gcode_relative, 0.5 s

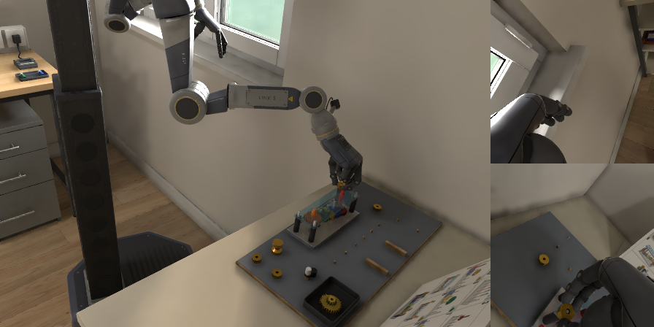R 470 -463 88, 0 -1 -100, 54 -84 1, 14, tips 15 32 124, 24 61 125, 6 59 125, -10 43 56, -22 42 51. L 314 178 253, -16 6 -98, -93 34 17, 96, tips 15 12 123, 21 -106 124, 4 -106 125, -13 -107 122, -28 -104 102. Base. Camera -163 -1142 671, 39 76 -53, 91 -41 8

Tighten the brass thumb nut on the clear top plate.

T1 G91 G1 X1.0 Y-0.2 Z1.2 A0.6 B0.0 C20.3 S20.2
T1 M100 (thumb) -4.7 -20.2 5.1
T1 M100 (index) 1.7 10.9 1.9
T1 M100 (middle) 0.0 9.1 2.3
T1 M100 (ring) 0.1 -1.4 0.5
